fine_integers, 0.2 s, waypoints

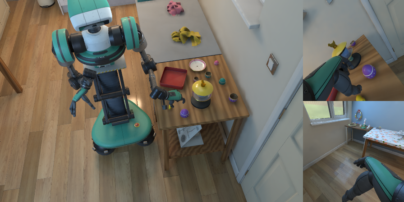R 384 -160 242, 54 10 -84, 18 -98 0, 96, tips 15 -12 123, 21 106 124, 4 106 125, -13 107 122, -28 104 102. L 372 416 91, -8 21 -98, 4 -98 -21, 38, tips 15 -10 124, 15 -83 125, 6 -43 74, -10 -41 65, -22 -39 60. Base. Camera 1334 95 1448, -60 9 -79, 22 97 -6
38382,-15997,24185,-29523,-2640,-8785,9600,1493,-1201,12307,2112,10563,12425,394,10632,12533,-1255,10667,12163,-2813,10436,10223,37227,41618,9074,-29292,-657,1129,3803,1542,-1009,12422,1537,-8276,12515,635,-4348,7419,-970,-4073,6538,-2168,-3925,5957,0,0,0

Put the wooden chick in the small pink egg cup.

38387,-15984,24215,-29527,-2648,-8773,9600,1492,-1200,12307,2112,10562,12425,393,10631,12533,-1256,10666,12164,-2813,10435,10223,36730,40831,8610,-29104,480,3300,3805,1552,-1067,12421,1540,-8282,12513,638,-4354,7345,-970,-4074,6525,-2150,-3925,5925,-14,-34,-1
